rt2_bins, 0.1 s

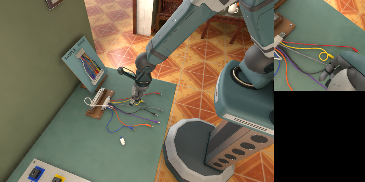R 471 263 104, 6 64 -77, 5 -77 -63, 12, tips 17 28 107, 17 66 108, 6 44 74. Base. Camera 291 617 704, 26 -57 -78, -91 -42 1

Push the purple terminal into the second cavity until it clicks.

0 119 127 125 121 138 120 224 128 128 128 128 128 128 128 128 128 128 128 128
